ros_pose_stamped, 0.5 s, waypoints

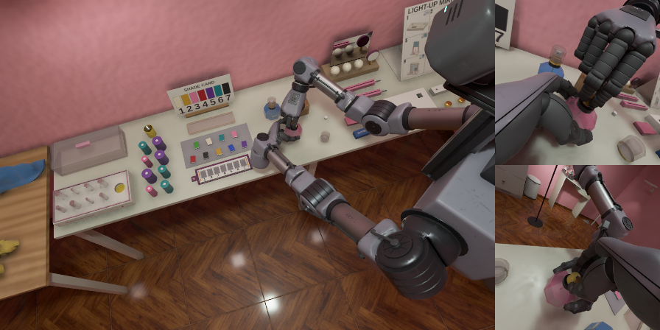R 570 -101 89, -3 10 -99, -29 95 10, 18, tips 15 31 124, 22 64 125, 5 63 125, -11 40 64, -27 38 58. L 571 -99 37, -41 -78 -47, -89 46 0, 61, tips 15 -8 124, 24 -85 125, 5 -84 125, -12 -42 56, -28 -39 51. Base. Camera 164 462 1148, 36 -26 -90, -72 -69 -9
right_pose: {position: {x: 0.5700, y: -0.1011, z: 0.0895}, orientation: {x: 0.146, y: -0.988, z: -0.051, w: 0.007}}
right_gripper: {position: 0.0175}
right_thumb: {thumb_x: 0.0152, thumb_y: 0.0312, thumb_z: 0.1239}
right_index: {index_x: 0.0220, index_y: 0.0639, index_z: 0.1249}
right_middle: {middle_x: 0.0050, middle_y: 0.0635, middle_z: 0.1247}
right_ring: {ring_x: -0.0114, ring_y: 0.0402, ring_z: 0.0641}
right_little: {little_x: -0.0271, little_y: 0.0378, little_z: 0.0584}
left_pose: {position: {x: 0.5711, y: -0.0990, z: 0.0373}, orientation: {x: 0.447, y: -0.732, z: 0.266, w: 0.440}}
left_gripper: {position: 0.0612}
left_thumb: {thumb_x: 0.0151, thumb_y: -0.0083, thumb_z: 0.1245}
left_index: {index_x: 0.0239, index_y: -0.0846, index_z: 0.1253}
left_middle: {middle_x: 0.0050, middle_y: -0.0844, middle_z: 0.1252}
left_ring: {ring_x: -0.0117, ring_y: -0.0423, ring_z: 0.0563}
left_little: {little_x: -0.0276, little_y: -0.0393, little_z: 0.0510}
base: {forward: 0.0000, left: 0.0000, turn_left: 0.000}

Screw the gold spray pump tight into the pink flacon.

right_pose: {position: {x: 0.5680, y: -0.1000, z: 0.0896}, orientation: {x: -0.293, y: -0.955, z: -0.049, w: -0.017}}
right_gripper: {position: 0.0025}
right_thumb: {thumb_x: 0.0159, thumb_y: 0.0408, thumb_z: 0.1214}
right_index: {index_x: 0.0210, index_y: 0.0577, index_z: 0.1228}
right_middle: {middle_x: 0.0050, middle_y: 0.0580, middle_z: 0.1233}
right_ring: {ring_x: -0.0114, ring_y: 0.0402, ring_z: 0.0597}
right_little: {little_x: -0.0272, little_y: 0.0379, little_z: 0.0546}
left_pose: {position: {x: 0.5703, y: -0.0995, z: 0.0372}, orientation: {x: 0.447, y: -0.732, z: 0.266, w: 0.440}}
left_gripper: {position: 0.0461}
left_thumb: {thumb_x: 0.0160, thumb_y: -0.0315, thumb_z: 0.1214}
left_index: {index_x: 0.0230, index_y: -0.0742, index_z: 0.1247}
left_middle: {middle_x: 0.0050, middle_y: -0.0721, middle_z: 0.1232}
left_ring: {ring_x: -0.0116, ring_y: -0.0424, ring_z: 0.0562}
left_little: {little_x: -0.0272, little_y: -0.0390, little_z: 0.0517}
base: {forward: 0.0001, left: 0.0001, turn_left: 0.000}
